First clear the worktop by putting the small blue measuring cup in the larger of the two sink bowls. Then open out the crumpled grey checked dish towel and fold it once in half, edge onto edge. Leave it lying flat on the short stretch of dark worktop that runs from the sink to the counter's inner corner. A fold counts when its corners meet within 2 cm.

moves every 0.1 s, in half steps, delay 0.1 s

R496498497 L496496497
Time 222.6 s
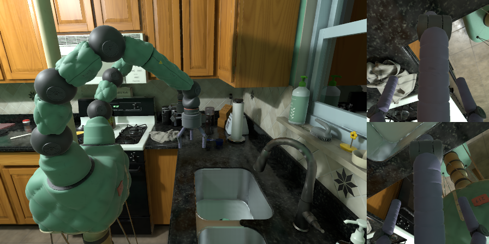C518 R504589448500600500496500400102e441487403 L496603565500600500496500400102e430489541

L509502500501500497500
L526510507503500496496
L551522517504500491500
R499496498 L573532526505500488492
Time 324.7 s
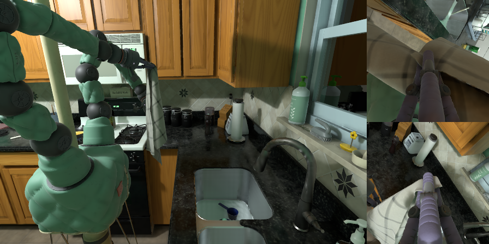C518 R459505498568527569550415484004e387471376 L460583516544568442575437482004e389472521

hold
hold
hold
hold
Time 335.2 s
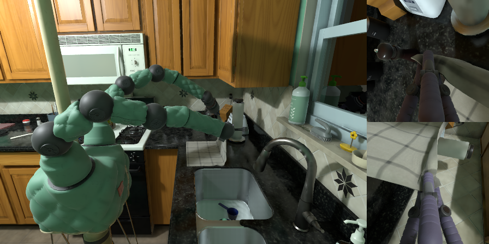C518 R558596513525531592447425539004e467548423 L561597596543566561568520430004e458516538

hold
hold
R496496497
hold
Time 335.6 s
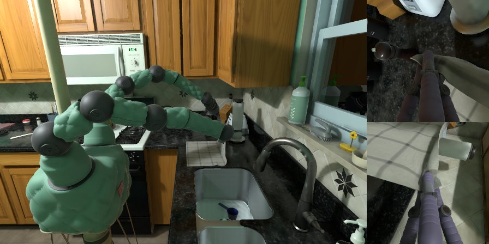C518 R558598513525531592447425540004e467549423 L561598596544566561569520430004e458517538

hold
hold
hold
hold
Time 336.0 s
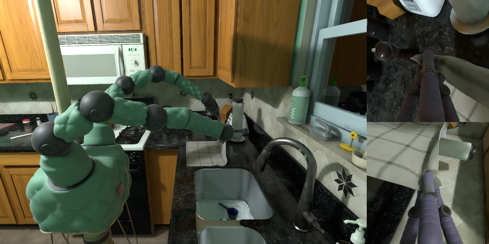C518 R558598513525531592447425540004e467549423 L561598596543566561569520430004e458517538

hold
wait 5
R479508497497496495500 L481508498501498497500
R460520500494494487500 L462520499502498495500
R436536501487490479500 L436538501504496494500
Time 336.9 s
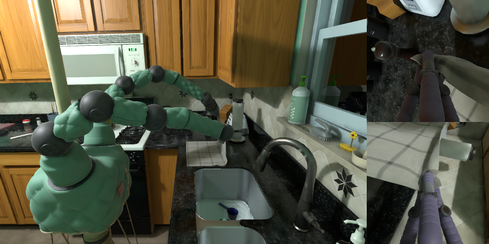C518 R558598513525531592446426540004e467549423 L560598596543566562569520430004e458517538

R421544504485486474500 L419548503505496493500
R410554503483484471500 L408556504504496491500
R406560505483484471500 L406560505506496490500
R405564503482484469500 L406564505504496491500
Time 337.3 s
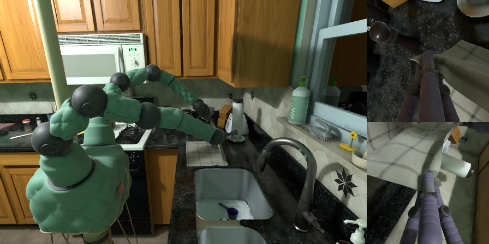C518 R544607514523536591432439541004e461546422 L547608597545562564571518432004e452515540

R407564502480484470500 L408566504505496493500
R411566502481482471500 L412566504505496493500
R415568500481484471500 L419566503505496493500
R421572499484484472500e460528505 L424568505504496494500e488536521
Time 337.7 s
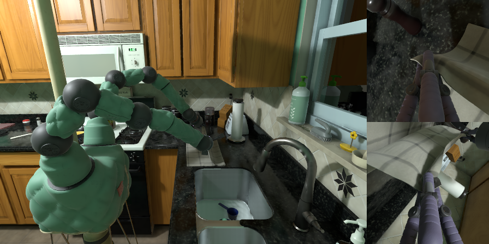C518 R529618515521541589419457540004e453546422 L532619598547558567573517434004e446518543

R423572498484484472500e464530505 L426570504504496494500
R425574498484486472500e471524505 L428572503
R429574498484486472500e480516505 L432572503504498496500
R433572496486488476500e487516506 L437566505
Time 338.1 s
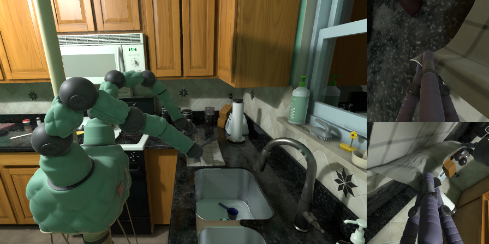C518 R518630515520546587411472536004e447550422 L521630599547555569575516436004e444524546

R442564496488490481500e496510506 L444560504503498496500
R451552496491494487500e502508508 L454548503
R461540497494496492500e504504507 L462538501
R469532496e501514506 L469530500502498499500
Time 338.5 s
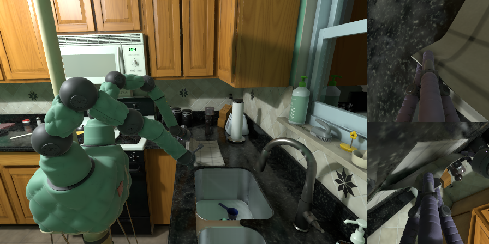C518 R508641515521549584406486532004e445552423 L511642599548554570576515436004e442531548

R473526496e500514504 L474524502
R482516496 L482516500
hold
R496498497
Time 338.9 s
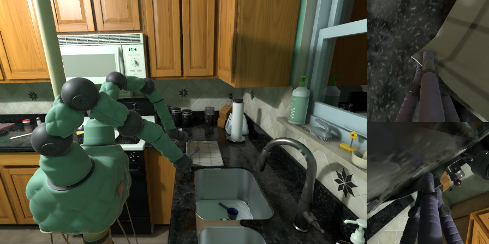C518 R503647515521550584406488531004e444554423 L507647599548553570576515437004e441535550

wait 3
R498492496502500499511 L499488503500500500515
R498488496 L498482501
R496484488e511484495 L492476493
R495480480 L486474480
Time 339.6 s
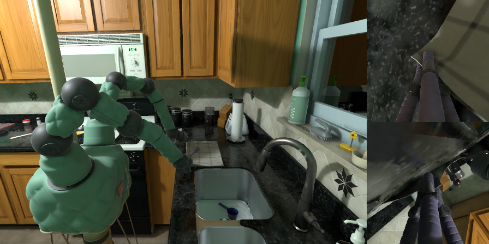C518 R503647516521550584406488531004e444554423 L506647599548553570576515437004e441534550

R494478470 L478470469
R494474465 L473468460
R489474461e505468475 L471464456
R488468459500500500511e507462474 L471460456500500500510
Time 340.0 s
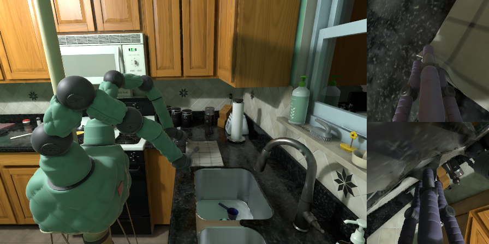C518 R502644512521550584406488531015e445549420 L504643595548553570576515437019e439530548

R486460455e504450469 L471454456
R486446449500500500521e502440463 L469444455500500500518
R482428437e494422452 L467432452
R479416428500500500522e481420445 L463422449500500500519
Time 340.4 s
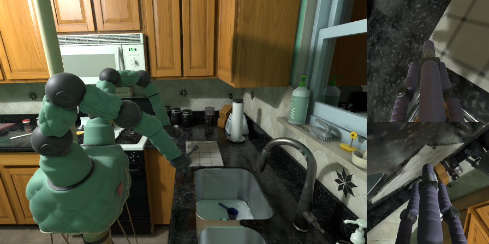C518 R501639504522550584406488531033e445541415 L499636588548553570576515437037e436522545

R479414428e477422445 L464422451
R480422434500500500509e475432450 L468430454500500500508
R486440449e480446461 L476446465
R490456462e486462471 L483460475
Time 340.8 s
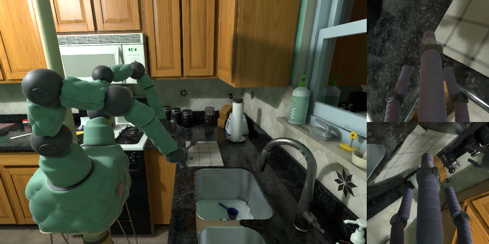C518 R497625493522550584406488532059e440528406 L493624580548553570576515437060e430510540

R494474479e492480484 L488476486
Re496492493 L494488492
hold
hold
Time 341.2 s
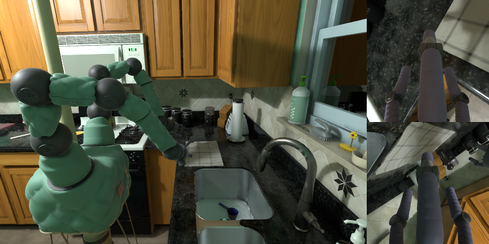C518 R496620488522550584406489532059e438523402 L491619577548553570576515437060e427506537

hold
hold
hold
hold
